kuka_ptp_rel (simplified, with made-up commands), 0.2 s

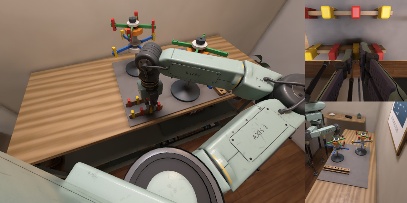R joints 44 99 -79 135 -76 92 53, 526 138 72, 0 0 -100, 63 -78 0, 12. Torso joints 598. Base. Camera 225 24 538, 56 19 -81, 33 -95 0

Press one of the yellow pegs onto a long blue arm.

PTP_REL {A1 0.01, A2 1.05, A3 2.37, A4 -0.73, A5 2.38, A6 1.07, A7 -0.24}
GRIP(0.0)
